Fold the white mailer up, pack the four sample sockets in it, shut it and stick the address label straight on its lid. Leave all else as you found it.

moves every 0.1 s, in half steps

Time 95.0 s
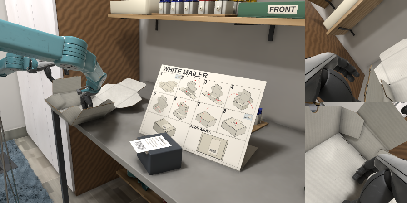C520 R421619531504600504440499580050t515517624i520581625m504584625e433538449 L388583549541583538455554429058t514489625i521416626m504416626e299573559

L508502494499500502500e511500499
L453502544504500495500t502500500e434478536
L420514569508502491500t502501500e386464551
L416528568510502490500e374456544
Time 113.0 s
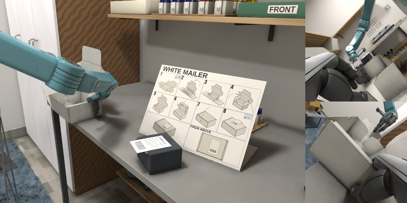C520 R432617518499599517436487575003t516550620i520567624m504568624e434550429 L381595564538582457445557561017t515470625i521437626m504437625e291540583

hold
hold
hold
R498498499t501518491 L498500499
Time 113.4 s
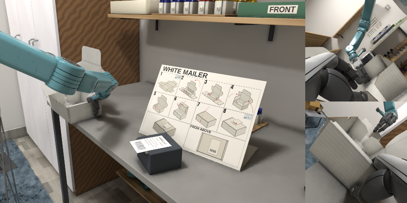C520 R432617518499599517436487575003t516550620i520567624m504568624e434550429 L381595564538582457445557561017t515470625i521437626m504437625e291540583

R497498497
L498500499
Rm501486493
hold
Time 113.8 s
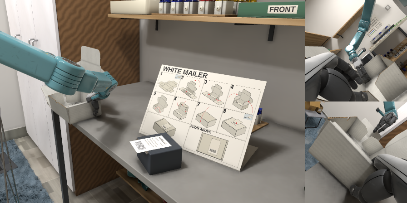C520 R432617518499599517436487575003t515549620i520567624m504568624e434550429 L381595564538582457445557561017t515470625i521437626m504437625e291540583

hold
R500500500 L511494483512500510500t500504500i500496500m500495500
R500500500500500503500 L522486467523498522500t500506500i500494500m500493500
R502502501499500504500 L529482459530498527500
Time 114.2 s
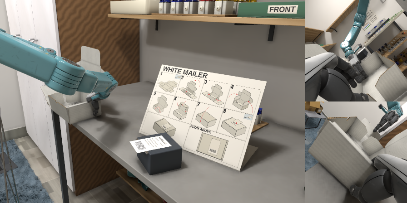C520 R432617518498599517436486575003t515549620i520567624m505568623e434550429 L383594560530589467440545566026t515474625i521433626m504432625e292536584

R502502501497500503500 L531484459530496527500
L540488455531496523500
R501500498499500502500 L549494450533494519500
R501502498497500503500i501477490m500486492 L561504444534492515500
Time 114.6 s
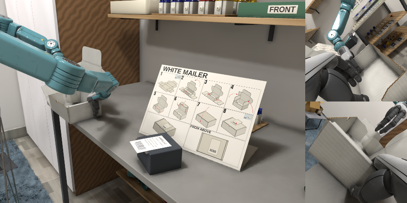C520 R432618518497599515436487576003t515549620i520567624m505568623e434551430 L392593551516598489432519571030t515475625i521431626m504430625e303523586

R502502501 L570514443532490511500
L565530450528492507500
R500500500 L553546461522494505500
L531568479513496503500
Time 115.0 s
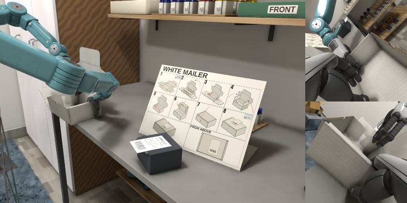C520 R432618518496599514436487576003t516549620i523566624m504568623e433551431 L404600542511599508428502569030t515475625i521431626m504430625e327510578

L511584493
L500590500
L499584502
L498562499
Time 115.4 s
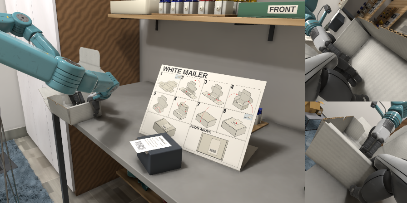C520 R432618518496599514436487576003t516549620i523566624m504568623e433551431 L404618542510599509428501569030t515475625i521431626m504430625e333522575

L498540499
L496522502
Rt502521489i497478491m501485492 Li500499500
hold
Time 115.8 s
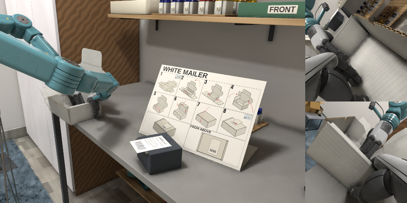C520 R432618518497599514436487576003t515548621i521565624m504567622e433551431 L405619542510599509428501569030t515476625i521432625m504430625e333524574

Lt500500499i500498500
L496522502
Lt500499500
R500496503507498495500t502516493i501482494m500487494
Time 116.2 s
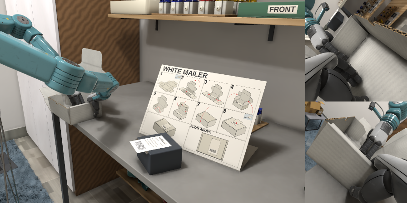C520 R432618518497599514436487575004t515548621i520565624m505567622e433551431 L405619542511599509428501569031t515477624i521432625m504430625e333525574

R495494503516494487500t502512495i501486495m500490495 Lt501489498i500505499m500504499
R490494502525492479500t501511496i500488496m500492497 Lt502479495i500512498m500507498
R489494504529492477500t501511496i499491497m500495498e503504458 Lt503474492i500515496m500508497
R489494504529492477500i500492497m500496498 Lt502483495i500511497m500504498
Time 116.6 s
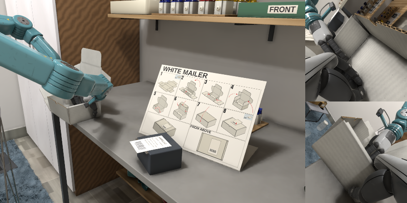C520 R431618519510595531430484569005t515545623i521564624m505565622e434552425 L406619541511599508428502569001t517456618i521441622m504438623e333526574

R492494501529494477500t501510495i500493497m500496498 Lt498517505i500490503m500494502
R495492496531494478500t500510496m500497499 Li500485505
R497492495531494479500t499512495m500496499 Li500482505
R499496494533494478500m500497500 Lt499517503i501482504
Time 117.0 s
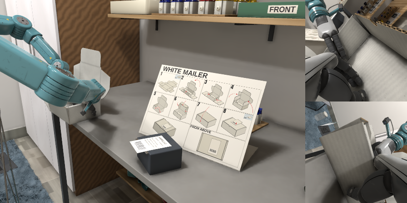C520 R430616520522584550425482564006t517542624i521563623m505564622e432555417 L405619542511599509428502569016t515465622i521439623m504431625e333526574

R498500493533492478500i500495499m500498500 Lt500517503i501481504
R499504492527492483500m500499500 Lt500517502i501481503
R498508490516494490500t494514495 Lt501515502i501482503
Rt492515494i500497499 Lt501512502i501483502
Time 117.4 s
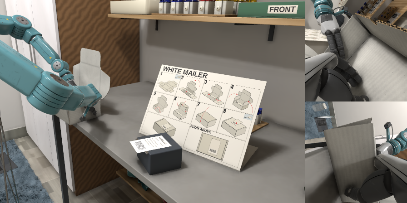C520 R431615520529575559423481561007t520540624i521562623m505563622e429558412 L405619542512599509428502569032t515477624i521431625m504431625e332525574

Rt492517493 Lt501510502
hold
R497512495t493514494i500497500 Lt500508501
R497516497t493513495i500498500m500501500 Lt500507501i500492501
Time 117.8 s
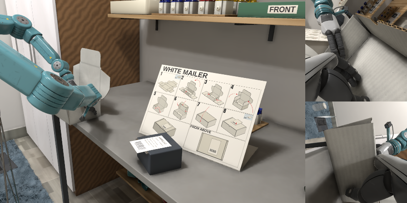C520 R431615520529575559424481562008t519541624i521563623m505563622e429558412 L405619542511599509428502569035t515478625i521426626m504431625e333525574

R500520500 Lt500506501i500493501
R500524503t493512495 Li500494501
R502528504t498515494i500498500m500501502 Li501495500
Lt501505500
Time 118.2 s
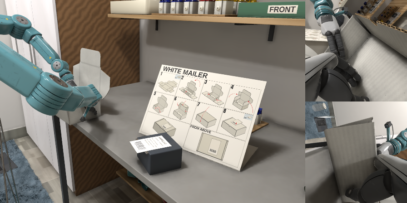C520 R431615520529575560423481561009t519540624i521563624m504565623e429559412 L405619542511599509427502569035t514478625i521426626m504431625e333525574

R503528503 Li501496500
Rt498515495 Lt502504500i501498500
L495522503t502503501i501499501
Lt502502501i501500501
Li501501501
Li501502500
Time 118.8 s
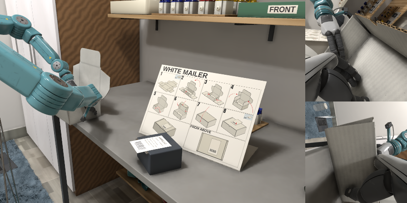C520 R431615520529574560422482560009t520540624i521563624m504565624e429559413 L405619542512599509427502569035t515478625i521426626m504431625e333525574

Lt502501500i501503500
R502532504 Lt502500500i501504500
R503534505
R503536505 Lt502499500i501505499
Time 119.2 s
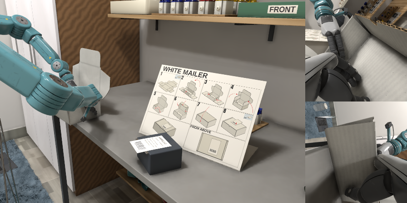C520 R431615521529574560422482560009t520540624i521563624m504565624e429559413 L405619542512599509427503569035t515479625i521427626m504431625e333526574

R503536505 Lt501498500i500506499
R503536505 Lt501497500i500507499
hold
Lt502496500i500507499
Lt502495500i500508499
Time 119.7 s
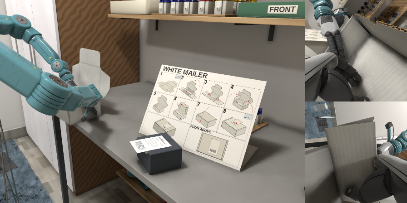C520 R431615521529574560422482560009t520540624i521563624m504565624e429559413 L405619542512599509427502569034t515479625i521428626m504431625e333525574

hold
Lt502495500i500507499
R503534505t497511496i500499500 L496518505t502498500i500503499m500497500
R502528507t499504499 L496496505t502504500i500496499m500491500
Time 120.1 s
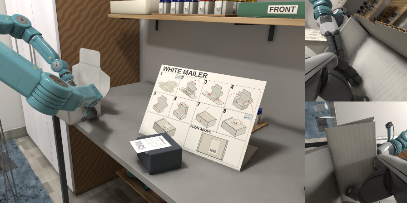C520 R431615521529574560422482560009t520541624i521563624m504565624e429559413 L404619542511599510428501569031t515476625i521433625m504429625e333525574

R501522506t500499500i500501500m500501500 L497464503t502513500i500486500m500486500
R499512504t501498500i500501500m500502500 L496426507t501516500i500484500m500488500
R496504502t501497500i500502500m500503500 L487402510t499510499i500489500e471420520
R496498502t500497500i500502500m500503500 L476398514498500499500e454428524
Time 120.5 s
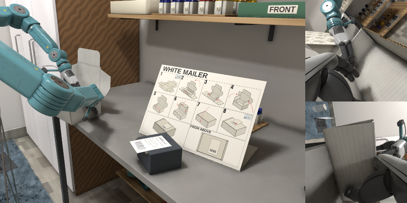C520 R431615522528574561422480559013t520538624i521565624m504567624e429560413 L402603544511599509428501569060t516491624i521416625m504416625e330513576

R496490502t499492500i500507500m500506500e504492495 L468406523496500499500t499500500
R493472496t497486500i500511501m500506501e515478489 L452426536491498495500
R489452491t497489500i500508501m500503501e522464482 L438448550486498491500
R485444487492502504500t497493500i500503501m500500501 L431462559483498489500
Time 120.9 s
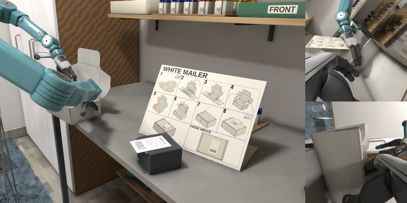C520 R430607521528573562421481559033t517526624i521575625m504573625e431556411 L392588552516599503427510568060t516491624i521416625m504416625e312507584

R483442486484504507500i500498500m500497500 L431466562482498490500
R483448486476506514500t498499500i500496500m500497500 L431468562482496490500
R483456489470508517500i500496500 L429472561482496490500
R482466500465510518500i500497500 L425488563482496490500
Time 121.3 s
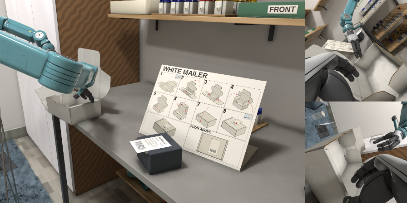C520 R426597518523586546426485566031t515524624i521571625m504570625e437544411 L377582564523597491427524564060t516491625i521416625m504416625e286515587

R480474515465512518500 L424506564483498489500
R478486533465512518500 L427522564483498489500
R475496549466510516500 L426530561483498489500
R475512559468510517500 L428534560485496490500
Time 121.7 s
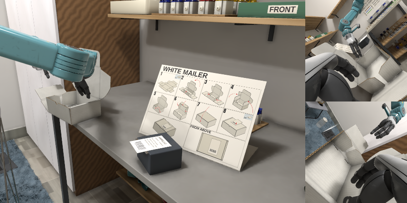C520 R421595524515596522433494574031t515525624i521570625m504570625e439540425 L362586576532593480428537559060t516491625i521416625m504416625e271522584

R477530556472508516500 L429534558485496490500
R484560536481506510500 L438542550486498491500
R494586513 L453552539489498494500
R500598500e477542515 L474562522494500498500
